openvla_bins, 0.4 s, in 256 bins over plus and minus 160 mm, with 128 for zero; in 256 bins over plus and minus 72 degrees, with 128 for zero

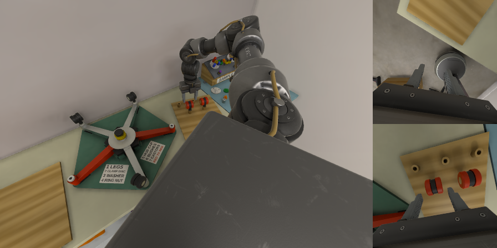R 20 -151 866, 0 62 79, 95 -25 20, 62. L -461 426 308, 0 62 79, 64 -61 48, 51. Base. Head -57 52. Camera 708, 0 -62 -79

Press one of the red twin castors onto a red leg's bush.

127 142 146 128 128 127 145 128 128 128 128 128 128 118 128 128 128 128 128
